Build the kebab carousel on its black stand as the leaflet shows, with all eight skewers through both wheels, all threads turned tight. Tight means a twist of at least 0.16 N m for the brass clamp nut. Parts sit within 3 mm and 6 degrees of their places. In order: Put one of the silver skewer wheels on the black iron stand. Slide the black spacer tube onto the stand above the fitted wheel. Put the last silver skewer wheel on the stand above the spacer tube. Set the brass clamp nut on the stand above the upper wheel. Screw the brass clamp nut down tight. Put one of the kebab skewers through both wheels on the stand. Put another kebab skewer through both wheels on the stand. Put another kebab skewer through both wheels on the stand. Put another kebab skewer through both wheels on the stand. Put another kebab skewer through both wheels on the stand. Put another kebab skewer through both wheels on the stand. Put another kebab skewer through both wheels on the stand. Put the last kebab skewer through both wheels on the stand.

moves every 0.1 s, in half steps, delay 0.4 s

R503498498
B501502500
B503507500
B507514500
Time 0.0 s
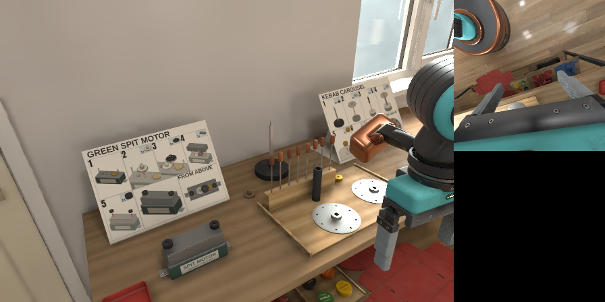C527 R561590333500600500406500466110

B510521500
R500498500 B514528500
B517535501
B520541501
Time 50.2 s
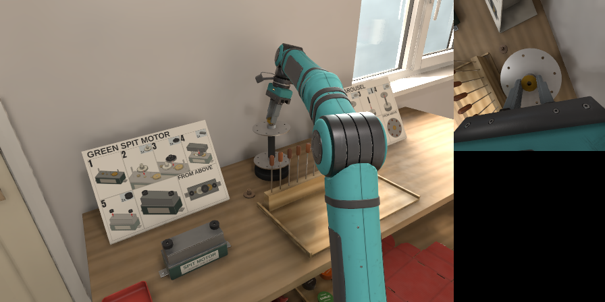C527 R531608514471595491471500596029

hold
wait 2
R500496496503500493500
R501496497506500482500
R501494497509500473500
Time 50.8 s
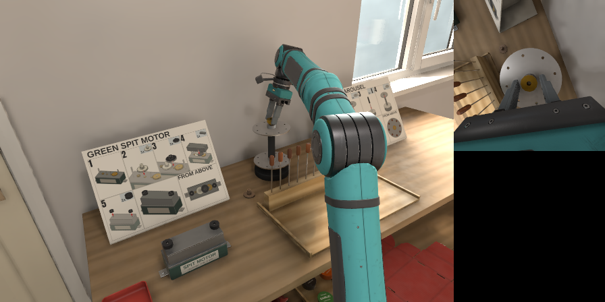C527 R531609514470595491471500596042

R498494497510500468500
R501494497511502465500
R501496497509502466500
R501496497511478472500
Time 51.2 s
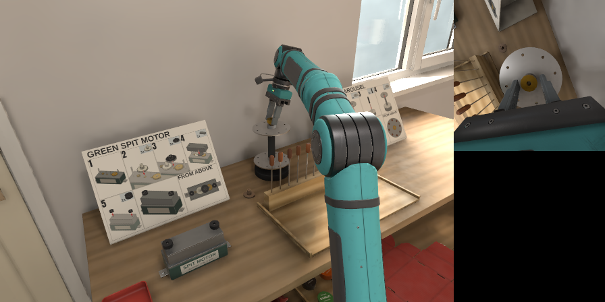C527 R531609514473596492471500596042

R499496498508436483500
R499496498505396492500
R499498498501374497500
R501498497500366500500
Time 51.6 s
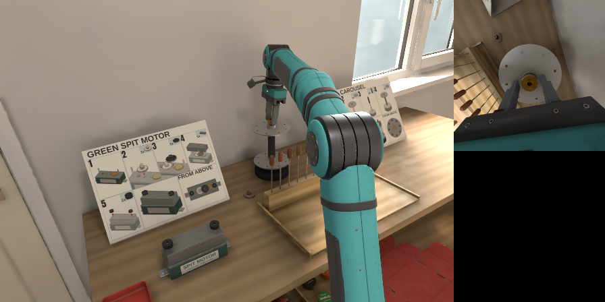C527 R531608514492600498471500596042

R500498496500366500500
R501496497501388502500
R499498498501430502500
R499498498
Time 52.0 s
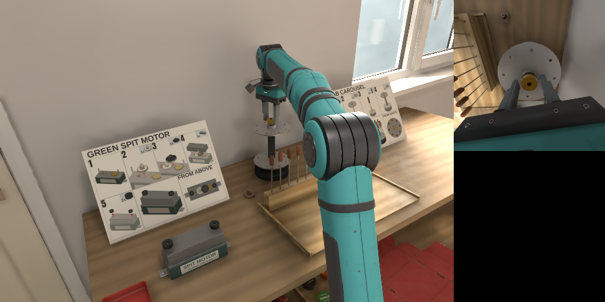C527 R531608514500600500431500572042

hold
R500496496502500499460
R499496498502500499460
R499496498500500500469
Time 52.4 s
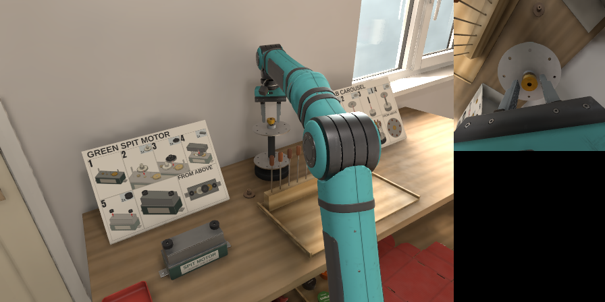C527 R531608514500600500401500514042

R499496498500500500500
R499498498500524500500
R499498498500564500500
R499500498500602500500
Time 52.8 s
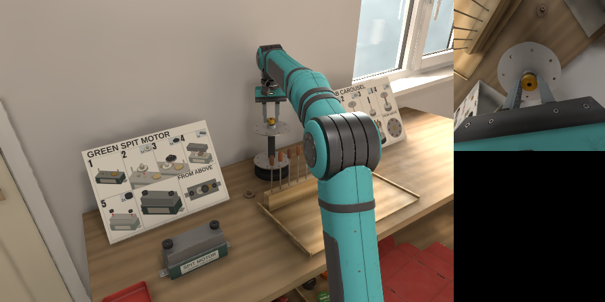C527 R531608514500600500401500510031

R501500497500622500500
R501500497500628500500
R499500498500630500500
R499500498500630500500
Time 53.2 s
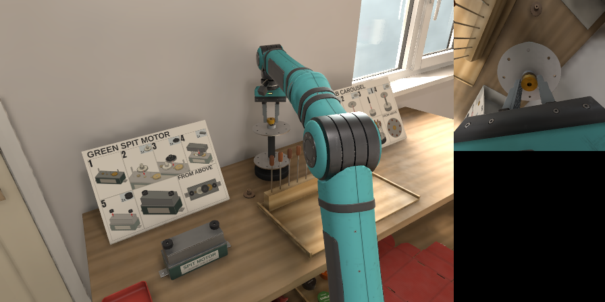C527 R531608514500600500405500530031

R499500498500632500500
R499500498500632500500
R501500497500632500500
R501500497500630500500
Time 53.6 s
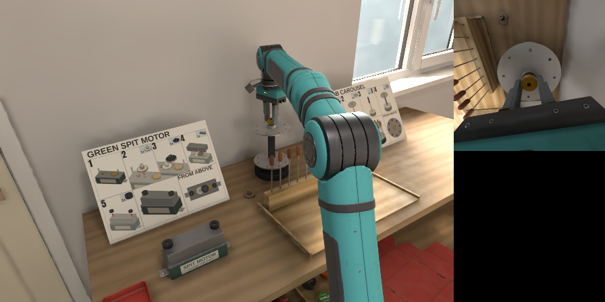C527 R531608514500600500450500586031

R501500497500630500500
R501500497500630500500
R499500498500630500500
R499500498500608500500
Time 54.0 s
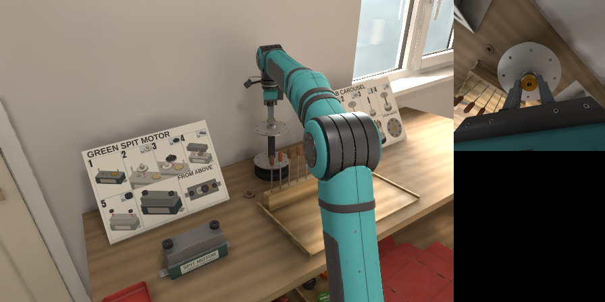C527 R531608514500600500523500597031

R499500498500568500500
hold
hold
hold
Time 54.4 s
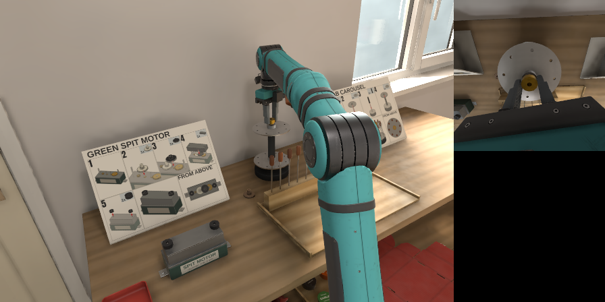C527 R531608514500600500583500555031

R501500497500500500500
R501500497500500500511
hold
hold
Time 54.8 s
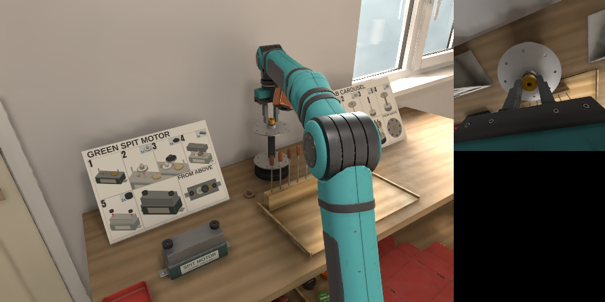C527 R531608514500600500593500537031

R498496497
R498496497500492500500
R498496497500456500500
R499496498500414500500
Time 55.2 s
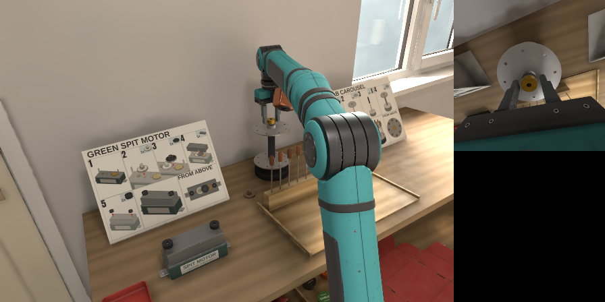C527 R531609514500600500593500536042

R499496498500382500500
R499496498500368500500
R498498497500364500500
R500496496502364499500
R500496496502364499500
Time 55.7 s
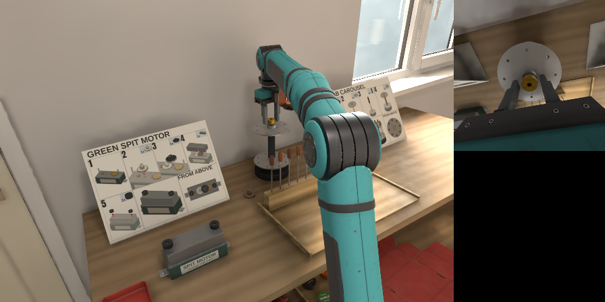C527 R531609514500600500588500548042

R501496497502366499500
R499496498500366500500
R499498498500366500500
R499496498500364500500
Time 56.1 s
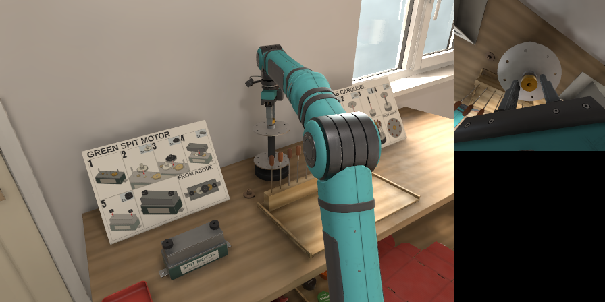C527 R531609514500600500522501597042

R498496497501364502500
R498496497501364502500
R500498496501372502500
R501498497502408499500
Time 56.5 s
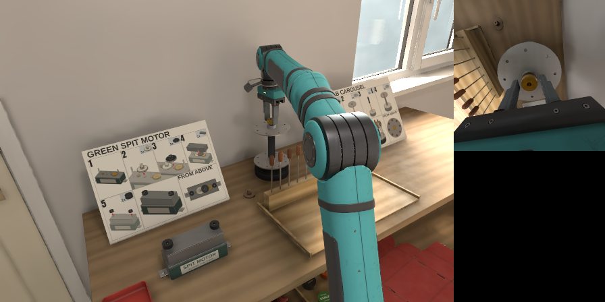C527 R531608514500600499447501585042

hold
R499496498
R499496498501498502460
R499496498501500502460
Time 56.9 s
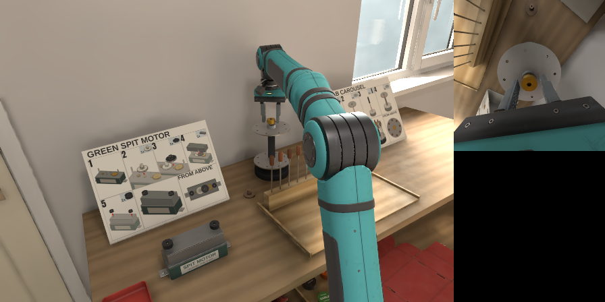C527 R531608514500600499403500523042

R499498498500500500468
hold
R499498498500508500500
R499498498500544500500
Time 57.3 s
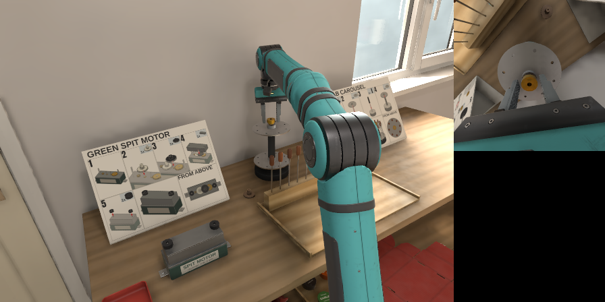C527 R531608514500600500400500501032

R499498498500586500500
R501498497500618500500
R501498497500630500500
R501498497500634500500
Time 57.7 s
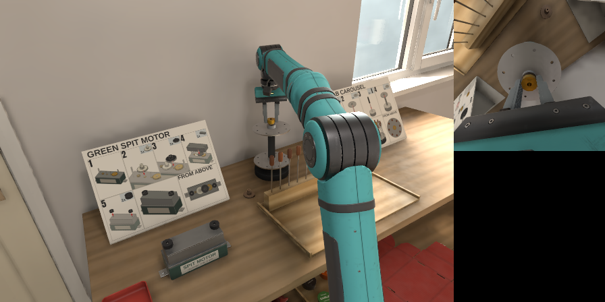C527 R531608514500600500400500502029

R499498498500636500500
R499498498500636500500
R499498498500636500500
R499498498500634500500
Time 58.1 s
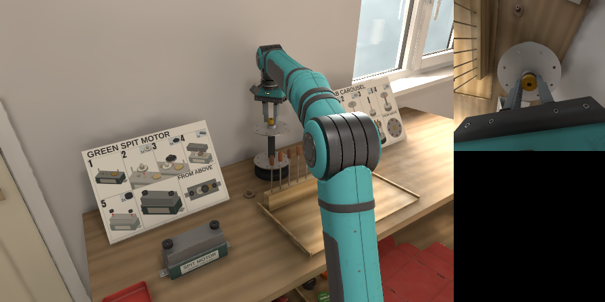C527 R531608514500600500423500563029

R499498498500634500500
R499498498500636500500
R501498497500636500500
R501498497500636500500
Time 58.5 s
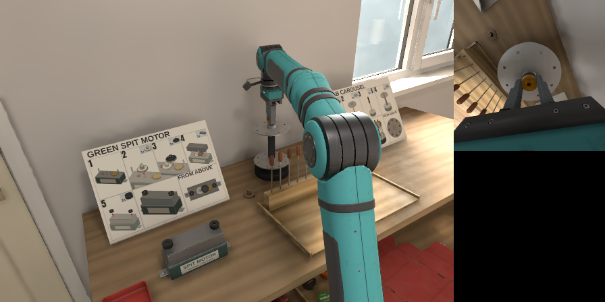C527 R531608514500600500490500600029

R501498497500628500500
R501498497500592500500
hold
hold
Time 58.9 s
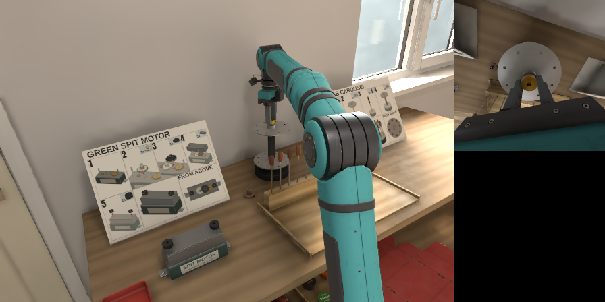C527 R531608514500600500564500577029

hold
hold
R499496498500500500513
hold
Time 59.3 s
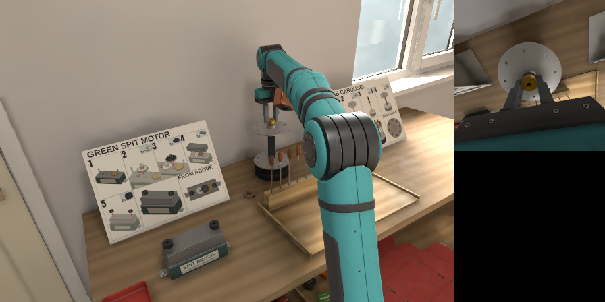C527 R531608514500600500593500538029

hold
R498498497
R498498497502494499500
R500498496502458499500
R501496497500414500500
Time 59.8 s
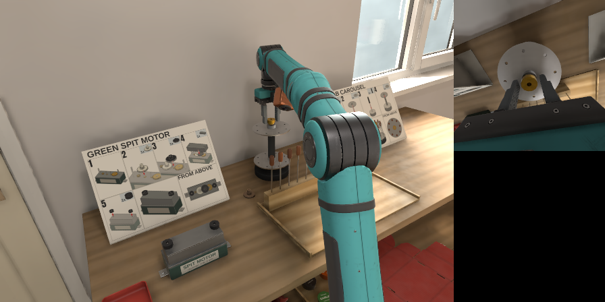C527 R531608514500600500593500537042

R501496497500382500500
R499498498500368500500
R498498497502366499500
R498498497502364499500
R498496497502364499500
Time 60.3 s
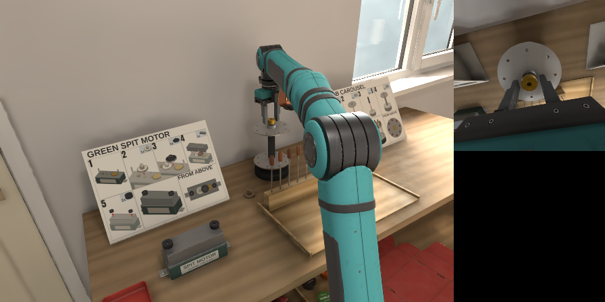C527 R531608514500600500584500554042

R499496498500364500500
R499496498500366500500
R499498498500366500500
R501498497502366499500
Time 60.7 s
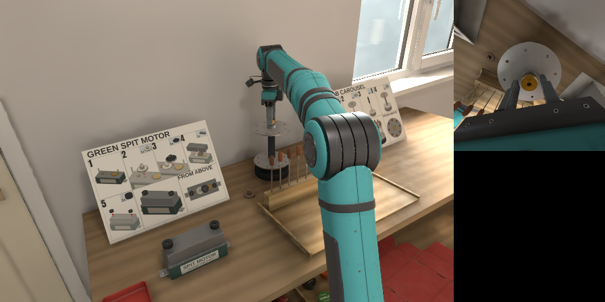C527 R531608514500600500522500597042

R500498496502364499500
R500496496503364501500
R498496497501372502500
R499496498501410502500
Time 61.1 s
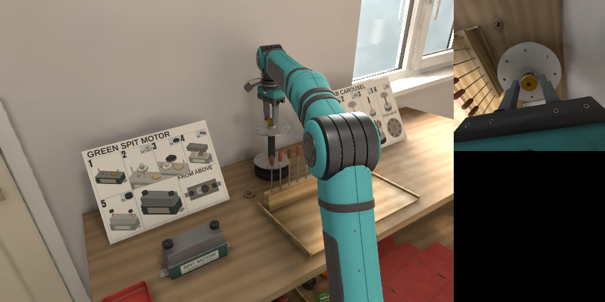C527 R531608514500600499447500585042

R499498498500452500500
hold
R499498498500496500460
R499496498500500500460
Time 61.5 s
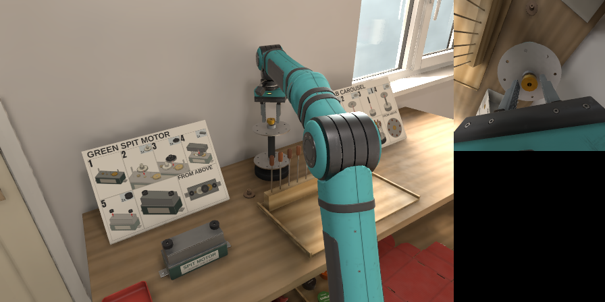C527 R531608514500600500403500523042

R501496497500500500461
hold
R499496498500508500500
R499496498500544500500
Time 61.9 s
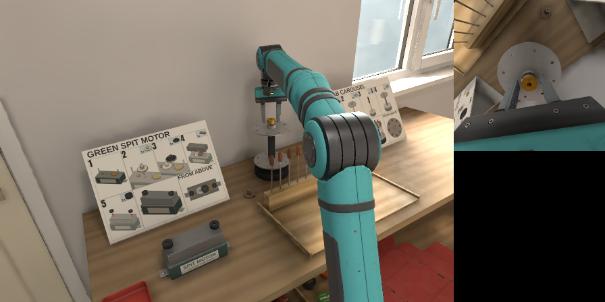C527 R531608514500600500400500502042

R499496498500586500500
R499496498502618499500
R499496498502632499500
R499496498500634500500
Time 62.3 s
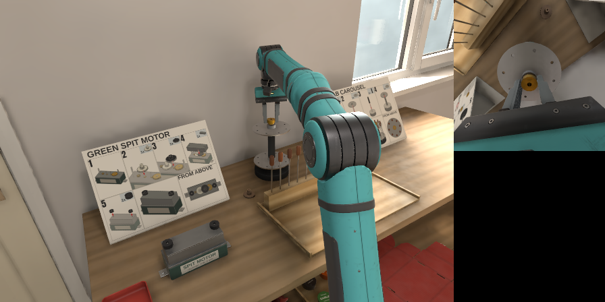C527 R531608514500600500400500504031

R499496498500636500500
R501496497500634500500
R501496497500636500500
R499496498500634500500
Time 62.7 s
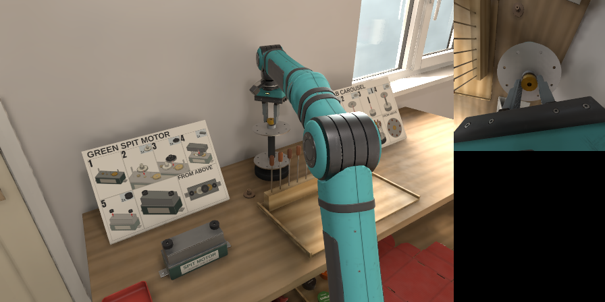C527 R531609514500600500423500564031

R499496498500636500500
R499496498500634500500
R499496498500636500500
R499496498500636500500
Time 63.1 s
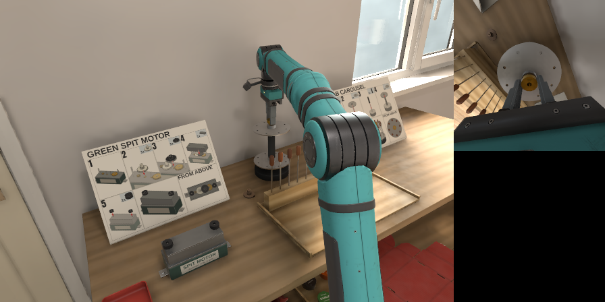C527 R531609514500600500490500600031

R499496498500628500500
R499496498500592500500
hold
hold
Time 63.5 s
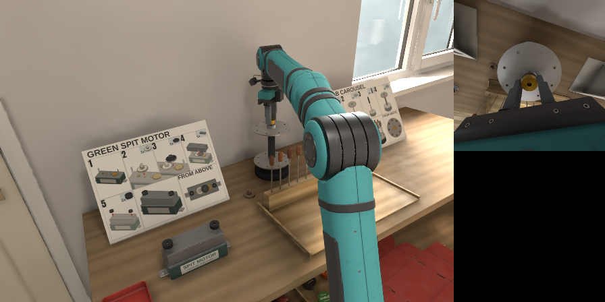C527 R531609514500600500564500577031

hold
hold
R501496497500500500511
hold
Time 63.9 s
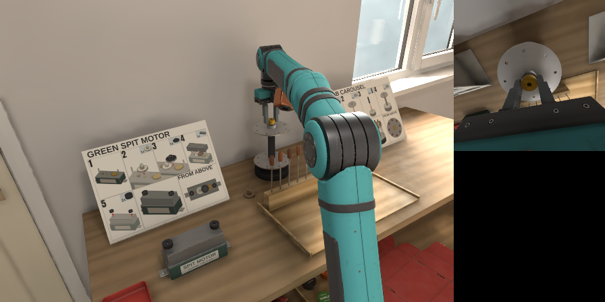C527 R531609514500600500593500537031

hold
R498498497
R498498497500492500500
R498498497500456500500
R499498498500414500500
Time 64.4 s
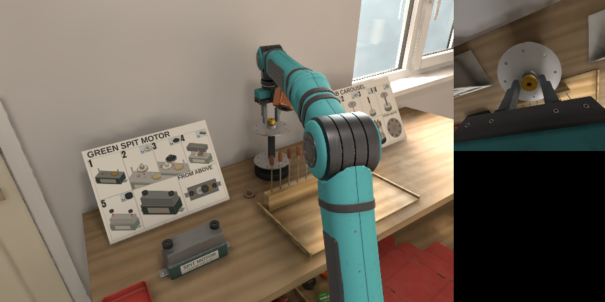C527 R531608514500600500593500537042

R499498498500382500500
R499498498502368499500
R498496497502366499500
R500496496502364499500
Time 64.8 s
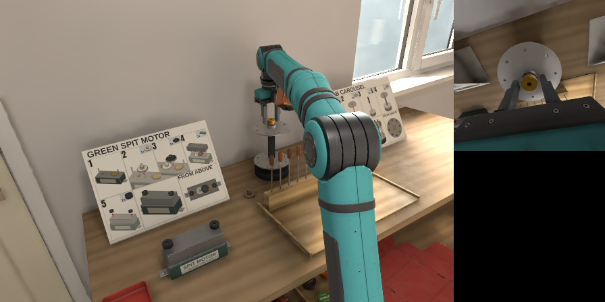C527 R531609514500600500588500548042

R500496496500364500500
R499498498500364500500
R499498498500366500500
R499498498502366499500
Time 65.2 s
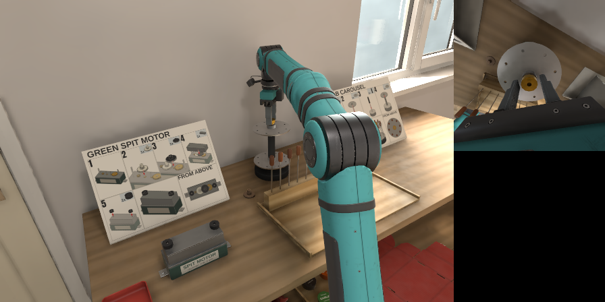C527 R531609514500600500532500595042

R501496497502366499500
R500496496503364501500
R498496497501364502500
R498498497500372500500
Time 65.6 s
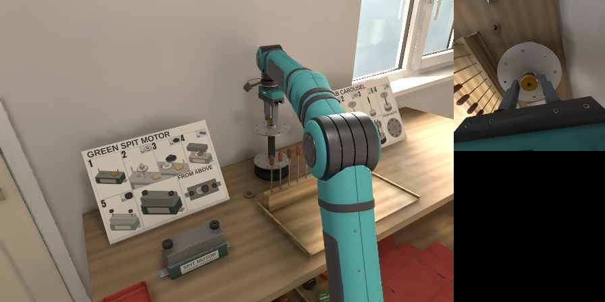C527 R531609514500600499455501590042

R499498498500408500500
hold
hold
R501496497501498502460
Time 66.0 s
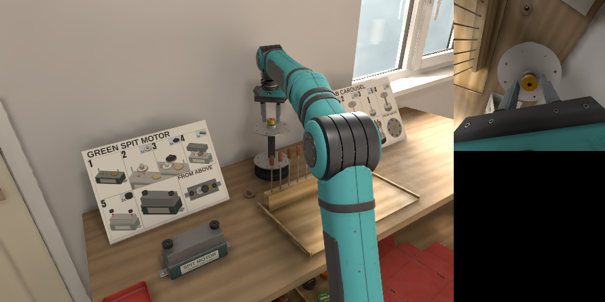C527 R531608514500600500405500532042

R499496498500500500460
R499496498500500500460
hold
hold
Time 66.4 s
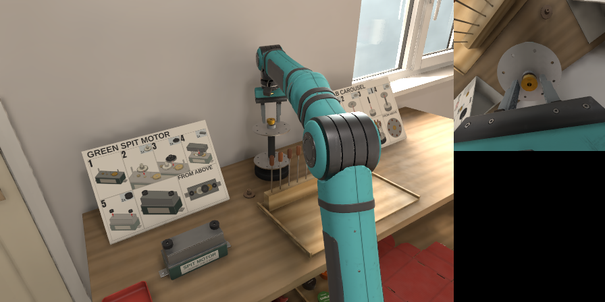C527 R531609514500600500400500501042

R500498496502500499468
R500498496502508499500
R500498496500544500500
R500498496500586500500
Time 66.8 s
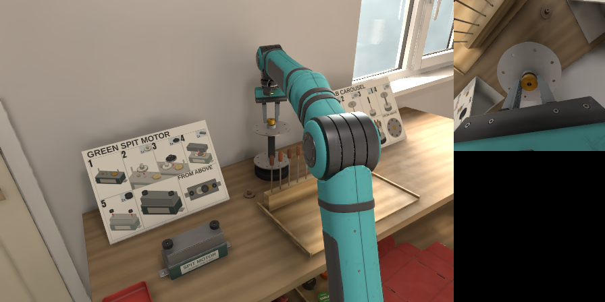C527 R531609514500600500400500501029

R500498496500618500500
R500498496500632500500
R500498496500636500500
R498498497500636500500
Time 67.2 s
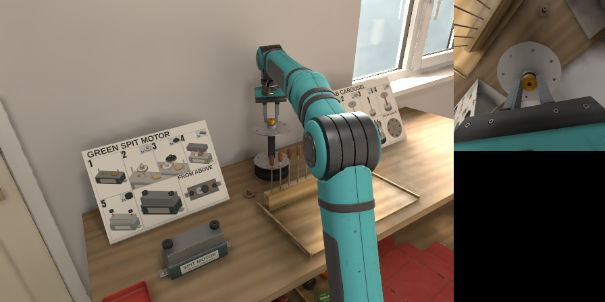C527 R531609514500600500401500513029

R498498497500636500500
R498498497500636500500
R498498497500636500500
R498498497500636500500
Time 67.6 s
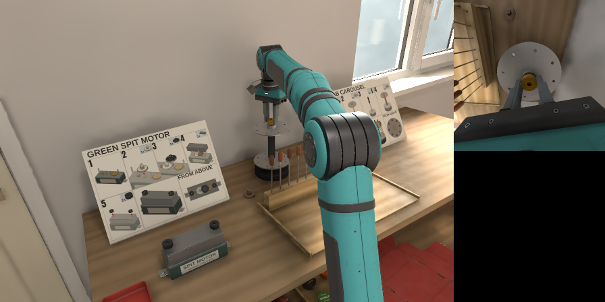C527 R531609514500600500436500577029

R498498497500636500500
R499498498500636500500
R499498498500636500500
R499498498500628500500
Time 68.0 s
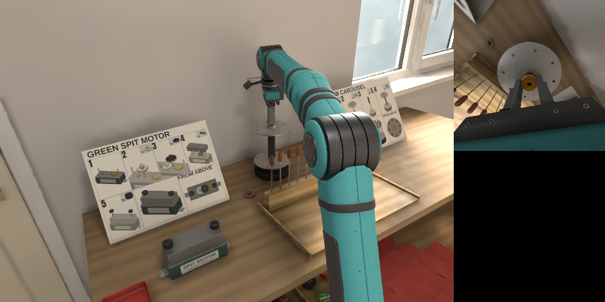C527 R531609514500600500510500600029

R499498498500592500500
hold
hold
hold
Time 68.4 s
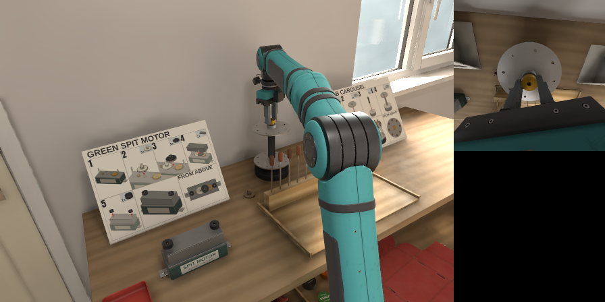C527 R531609514500600500577500563029

hold
R499498498500500500513
hold
hold
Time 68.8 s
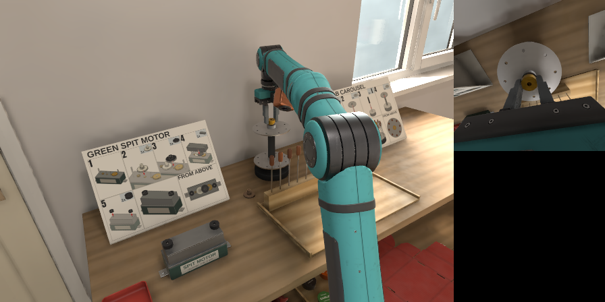C527 R531609514500600500593500537029

hold
R500496496500494500500
R500496496500456500500
R499496498500414500500
R499496498500382500500
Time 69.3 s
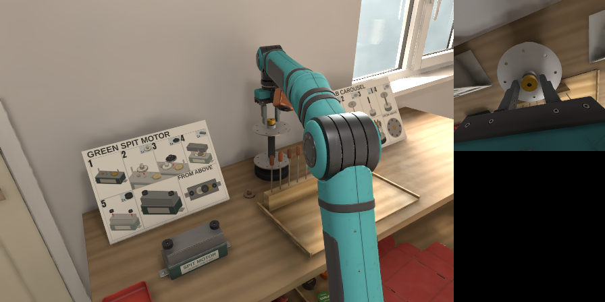C527 R531609514500600500593500537042

R499498498502368499500
R498498497502366499500
R500496496502364499500
R498496497500364500500
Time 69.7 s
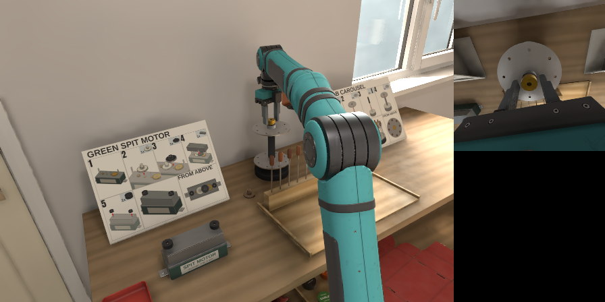C527 R531609514500600500579500562042

R499496498500364500500
R499498498500366500500
R501498497502366499500
R500498496502366499500
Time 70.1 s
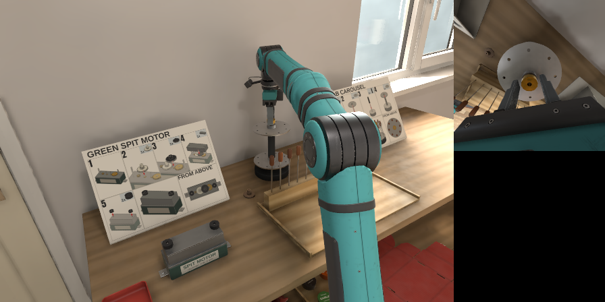C527 R531609514500600500513500599042

R500496496503364501500
R499496498501364502500
R499496498501372502500
R499498498500408500500
